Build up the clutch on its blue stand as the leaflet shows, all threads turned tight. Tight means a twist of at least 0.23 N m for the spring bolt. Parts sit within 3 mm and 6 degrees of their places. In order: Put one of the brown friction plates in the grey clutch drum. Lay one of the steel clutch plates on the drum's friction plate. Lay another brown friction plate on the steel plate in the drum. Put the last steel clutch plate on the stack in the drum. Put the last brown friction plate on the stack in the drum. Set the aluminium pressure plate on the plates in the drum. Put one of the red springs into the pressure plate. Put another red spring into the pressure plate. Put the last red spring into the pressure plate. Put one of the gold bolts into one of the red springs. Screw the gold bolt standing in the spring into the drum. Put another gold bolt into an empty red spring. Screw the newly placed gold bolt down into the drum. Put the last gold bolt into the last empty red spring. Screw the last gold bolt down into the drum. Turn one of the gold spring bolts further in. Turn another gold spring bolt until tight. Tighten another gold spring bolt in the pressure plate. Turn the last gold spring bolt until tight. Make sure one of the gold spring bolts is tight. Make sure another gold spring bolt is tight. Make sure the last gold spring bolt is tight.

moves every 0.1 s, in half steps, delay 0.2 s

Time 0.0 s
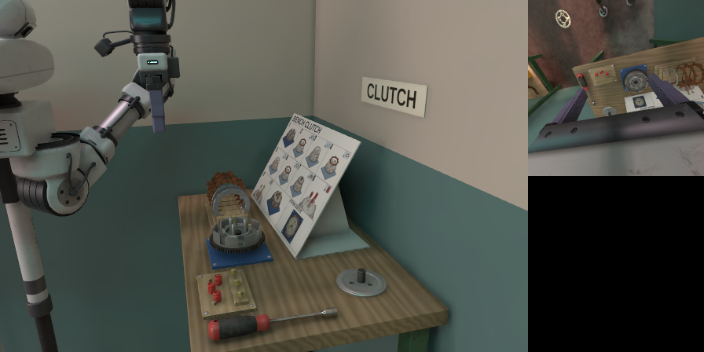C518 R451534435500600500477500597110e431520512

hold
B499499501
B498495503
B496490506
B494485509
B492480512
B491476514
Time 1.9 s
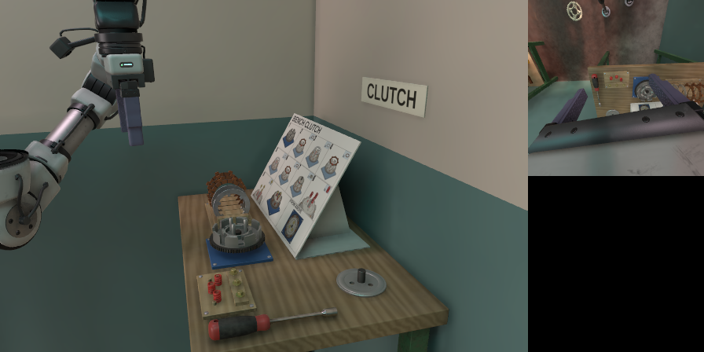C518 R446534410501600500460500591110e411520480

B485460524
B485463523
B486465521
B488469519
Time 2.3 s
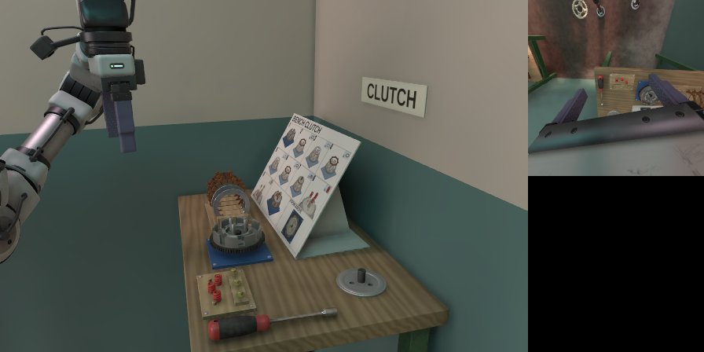C518 R445534400501600500453500588110e405520467

B490473516
B491477514
B492481511
B494486509
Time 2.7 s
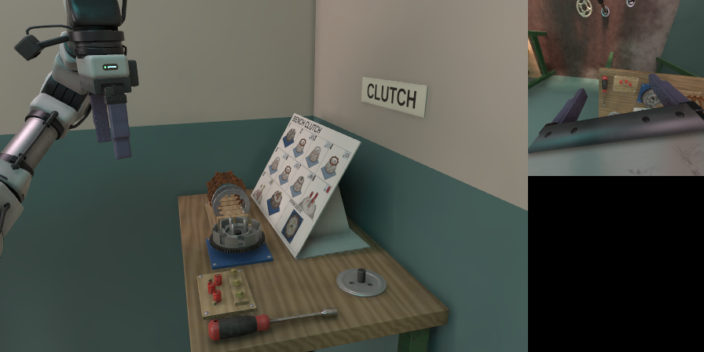C518 R445534391501600500447500585110e401520457

B497492506
B499497503
hold
hold
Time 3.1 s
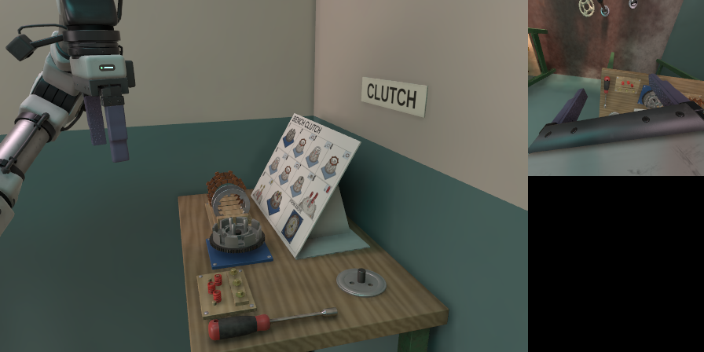C518 R445534387501600500445500583110e399520452

hold
hold
R502504522494484498460
R504510550486464495460
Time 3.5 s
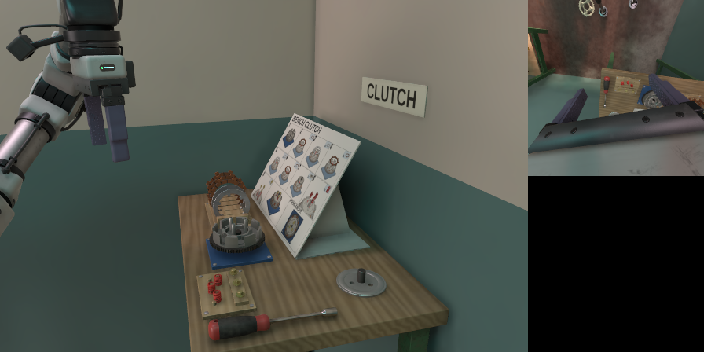C518 R445534387501600500445500583110e399520452

R504518581476442494460
R504524603471426492460e393564540
R505532617469414490460e375568530
R504536623469410490460e368564516
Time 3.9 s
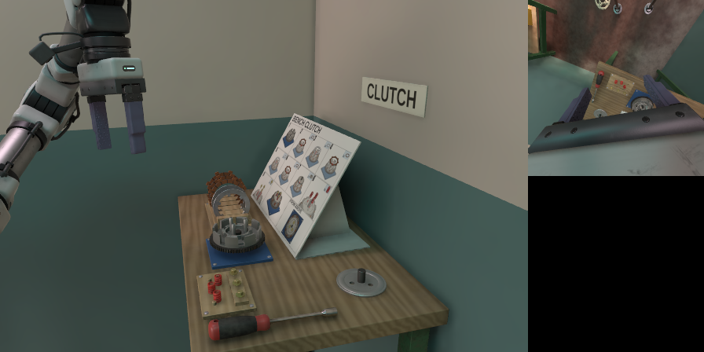C518 R446537400506599489422512562086e390526457

R504538627467410489460e360544493
R506540629469410490468e371538482
R504540629469408490500e395544480
R506542629469410490500e415544479
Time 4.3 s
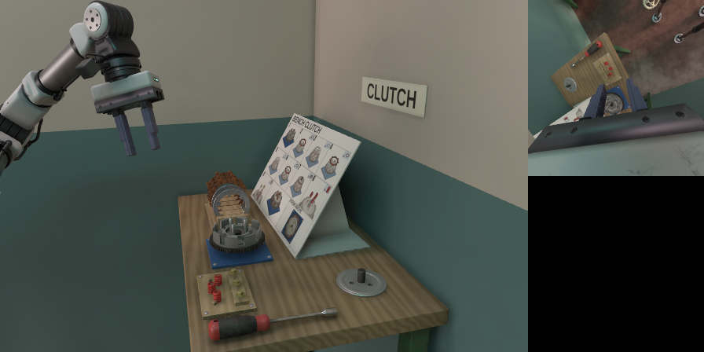C518 R447543422523594476403525506036e362539460

R508544631471412488500e429540478
R510546633473412488500
R510548631473414488500
R512550631473416486500
